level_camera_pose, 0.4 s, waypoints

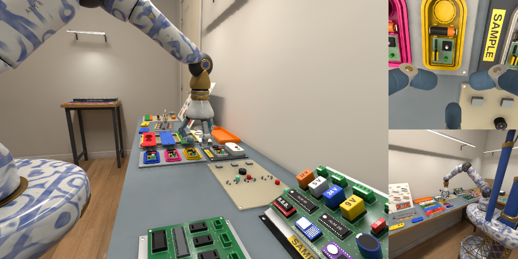R 21 201 569, 1 100 1, 98 -1 -20, 36, tips 0 -27 133, 23 13 133, -22 13 133. Base. Camera 265, 0 26 97, 100 -2 0
R505550392501600501598499480036t500500500i500500500m500500500 B500500500

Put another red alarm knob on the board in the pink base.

R509550390501600501598499480036
